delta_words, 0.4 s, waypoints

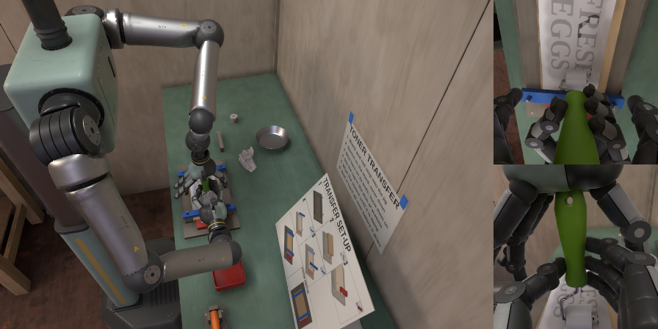R -166 986 779, -28 -9 95, 96 1 29, 14, tips 0 -17 144, 23 16 146, 0 15 146, -23 15 146. L -168 996 783, -1 100 -1, 98 1 22, 120, tips 0 69 145, 23 -101 131, 0 -68 147, -23 -102 129. Base. Camera 1108, -2 74 67, 100 2 0

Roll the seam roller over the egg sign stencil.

R left 2 down 1 away 13 tipaway 0 close 14t500528485i500483493m500483493r500484493 L left 3 down 9 away 13 tipaway 0 close 1t500500500i500498499m500501500r500500500 B500500500
